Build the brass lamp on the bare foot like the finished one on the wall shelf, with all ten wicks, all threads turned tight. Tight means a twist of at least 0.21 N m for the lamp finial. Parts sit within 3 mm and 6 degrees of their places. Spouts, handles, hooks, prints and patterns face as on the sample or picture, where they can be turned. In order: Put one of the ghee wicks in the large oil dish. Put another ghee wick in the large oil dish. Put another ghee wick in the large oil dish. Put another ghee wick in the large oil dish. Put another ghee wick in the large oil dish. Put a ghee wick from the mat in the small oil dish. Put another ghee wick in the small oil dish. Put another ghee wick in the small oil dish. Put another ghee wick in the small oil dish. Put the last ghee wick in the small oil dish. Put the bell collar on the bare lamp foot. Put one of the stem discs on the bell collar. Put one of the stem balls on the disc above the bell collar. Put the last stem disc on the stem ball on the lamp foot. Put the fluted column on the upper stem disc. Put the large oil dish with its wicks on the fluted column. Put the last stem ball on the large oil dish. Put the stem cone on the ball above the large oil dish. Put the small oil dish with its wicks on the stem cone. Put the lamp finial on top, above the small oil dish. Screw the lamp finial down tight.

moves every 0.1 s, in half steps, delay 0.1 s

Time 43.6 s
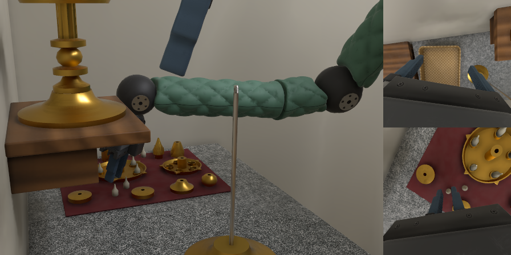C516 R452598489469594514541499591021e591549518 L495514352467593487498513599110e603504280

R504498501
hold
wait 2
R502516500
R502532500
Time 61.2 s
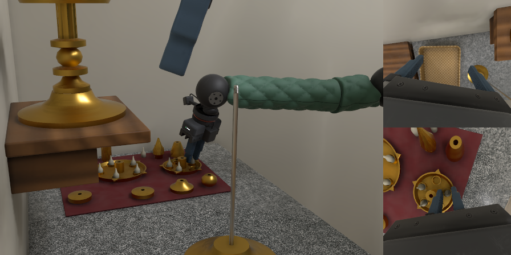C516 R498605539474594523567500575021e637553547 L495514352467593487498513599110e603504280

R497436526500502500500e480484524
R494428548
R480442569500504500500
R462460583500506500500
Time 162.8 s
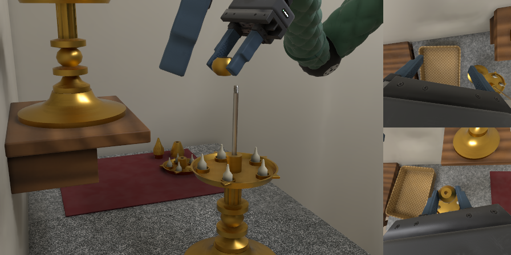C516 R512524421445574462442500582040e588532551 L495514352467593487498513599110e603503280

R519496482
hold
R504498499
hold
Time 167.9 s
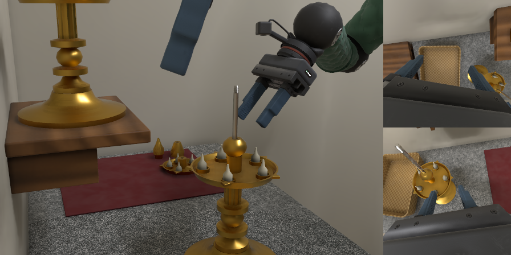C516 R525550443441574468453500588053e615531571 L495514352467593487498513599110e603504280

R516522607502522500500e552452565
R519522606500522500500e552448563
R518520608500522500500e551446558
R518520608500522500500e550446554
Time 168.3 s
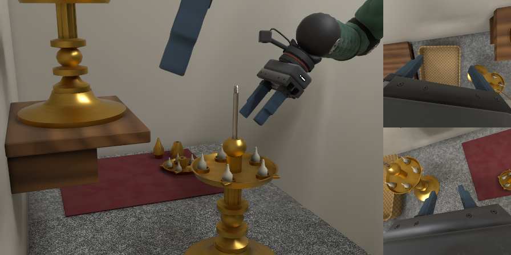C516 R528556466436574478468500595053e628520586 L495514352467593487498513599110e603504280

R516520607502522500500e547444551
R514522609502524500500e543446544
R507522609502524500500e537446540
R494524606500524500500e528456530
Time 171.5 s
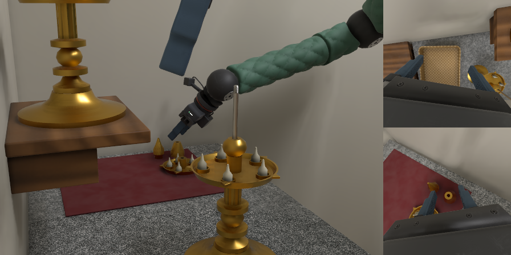C516 R486594561440574529544500590053e632516590 L495514352467593487498513599110e603503280

hold
hold
R502508499500500500503
R502524499
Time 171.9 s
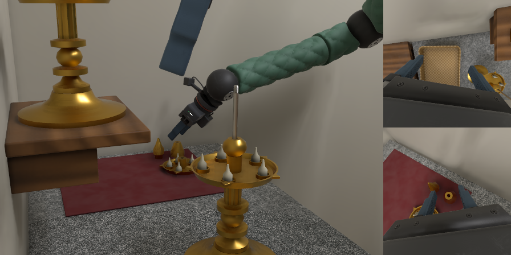C516 R486594561440574529544500590053e632517590 L495514352467593487498513599110e603503280

R502534499
R500536498
R502536499
R502534499
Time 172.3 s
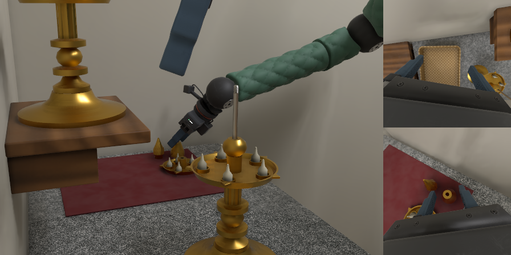C516 R486600561440575529544500590056e632520587 L495514352467593487498513599110e603503280

R502526500
R502518499
hold
hold
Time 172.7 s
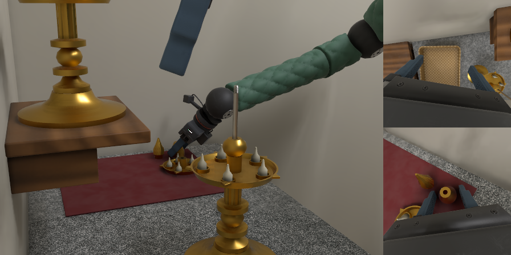C516 R486607561440574529544500590056e632524584 L495514352467593487498513599110e603503280

R502496499
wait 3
R502496499502500500460
R502496499502500500460
R502496499500500500460
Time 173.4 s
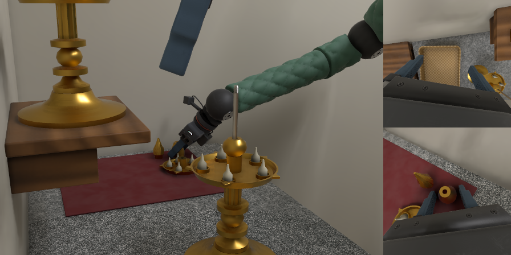C516 R486607561440574530544500590056e632524584 L495514352467593487498513599110e603503280

R502494500500500500460
R502494499500500500490
R502494499500500500490
R503484495500500502490e487496501
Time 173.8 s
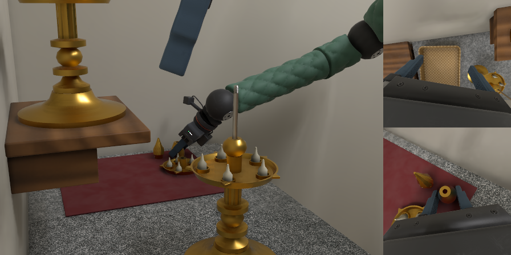C516 R486607561440574530544500590041e632524584 L495514352467593487498513599110e603503280

R503466488500498502500e489488510
R507444471500494500500
R514432446500488500500
R518428422500482500500
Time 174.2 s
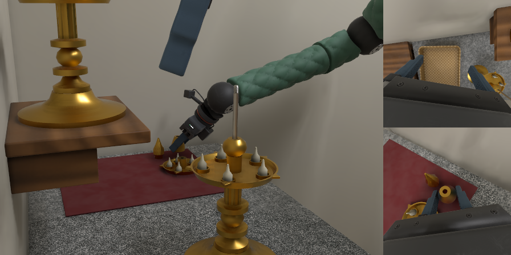C516 R487600557439575528541500591041e632521587 L495514352467593487498513599110e603504280

R519432408500478500500
R519436400500476500500e483486508
R519440402500476500500e480488505
R519438402500476502500e477490502
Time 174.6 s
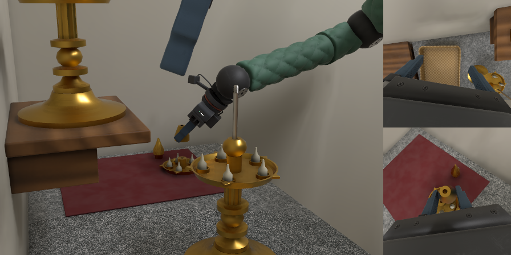C516 R490587538436574518527500596041e632517591 L495514352467593487498513599110e603504280

R522436398500476502500e476494498
R521436400500476500500e472496495
R521438400500476500500e469500492
R522436398500476500500e466502489
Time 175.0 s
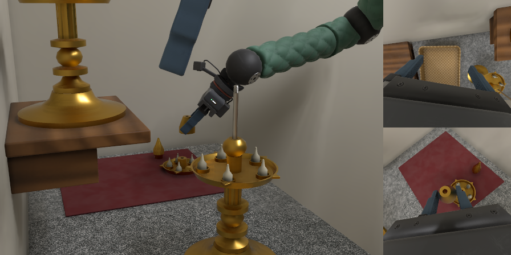C516 R494575518434574507510500599041e629514592 L495514352467593487498513599110e603504280

R521438400500478500500e465506485
R521436400500478502500e461508482
R522438398500476502500
R522438398500476500500
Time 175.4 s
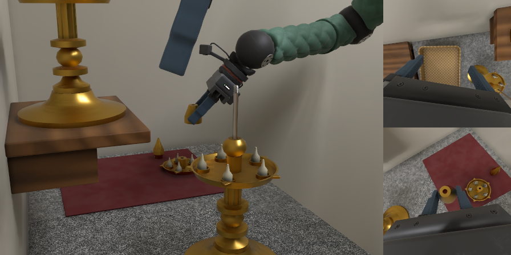C516 R498564498433574497494500600041e624514591 L495515352467593487498513599110e603503280

R521436400500476500500
R524438399500476500500
R523436401498476500500
R523438401498478500500
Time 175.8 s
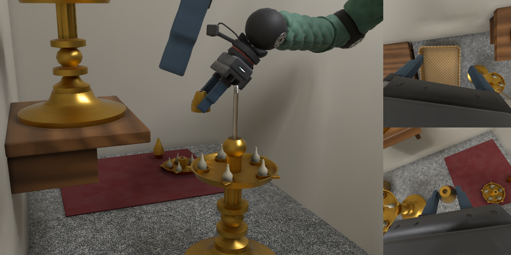C516 R503552476435574485477499597041e616516586 L495514352467593487498513599110e603504280

R523438403500478502500e443518457
R524438399500476502500
R523438403500476500500
R524436399500476500500
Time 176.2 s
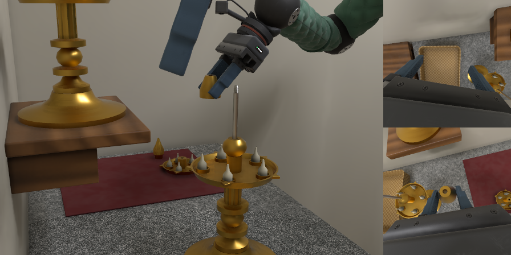C516 R507540456438574474461500592041e606520578 L495514352467593487498513599110e603504280

R523436401500476500500
R526442399500478500500
R525450401500482500500
R524462405500486502500
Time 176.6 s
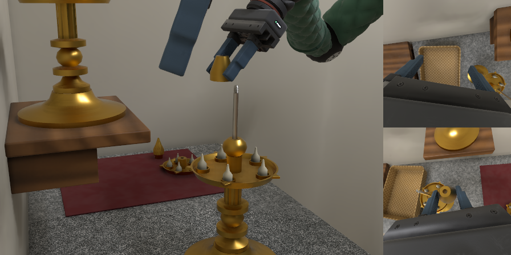C516 R511528436443575465447500585041e594524566 L495514352467593487498513599110e603504280

R521478419498490500500
R516488436498494500500
R511494457
R508496477
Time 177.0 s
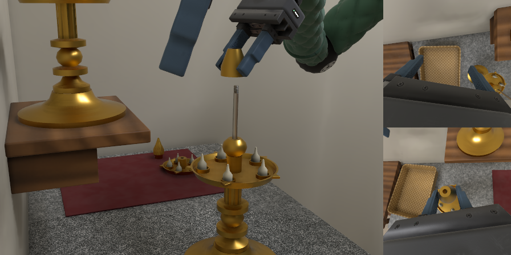C516 R514524420446574461442500581041e586530552 L495514352467593487498513599110e603504280

R506496491
hold
hold
hold
hold
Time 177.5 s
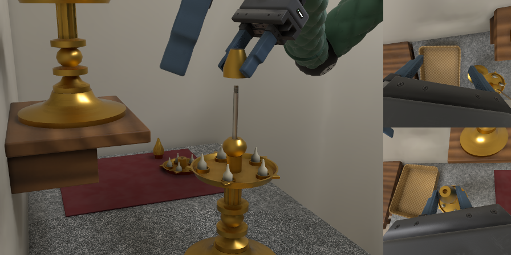C516 R515525418446574461442500581041e585531549 L495514352467593487498513599110e603504280

hold
R502498500
hold
hold
R504496501
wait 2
R502500499
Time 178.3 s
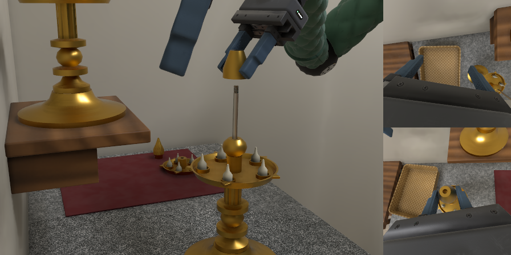C516 R515525418446574461442500581041e585531549 L495514352467593487498513599110e603504280

R504506499
R504508499e498498500
R504508501500500502500
R502506500
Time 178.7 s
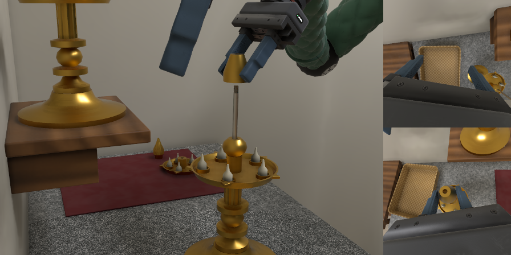C516 R515527418446574461442500581041e586531550 L495514352467593487498513599110e603504280

R504506501
R502504500
R502506500
hold
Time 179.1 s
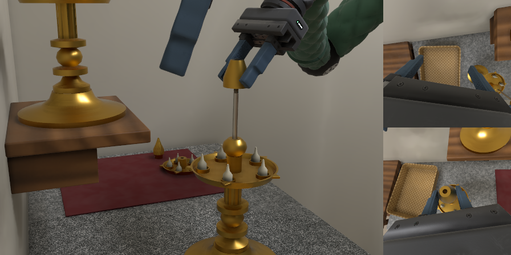C516 R515529418445574461442500581041e587531550 L495514352467593487498513599110e603504280

R504498499
hold
hold
R502514500
R502536500
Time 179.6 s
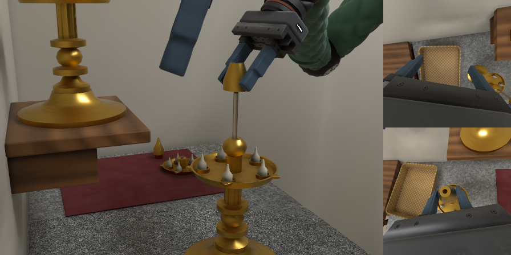C516 R515530418445574461442500581041e587532550 L495514352467593487498513599110e603504280

R504558501
R504568501
R504560501
R502548500
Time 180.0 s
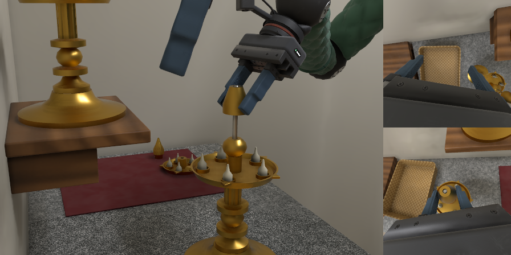C516 R515541418445574461442500581041e592534552 L495514352467593487498513599110e603504280

R502532499
R502522499
R504508501
R504500501
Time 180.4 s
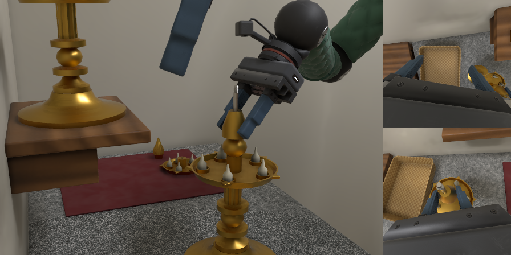C516 R515549418445574461442500581041e596536552 L495514352467593487498513599110e603504280

hold
hold
R502496499500500500513
hold
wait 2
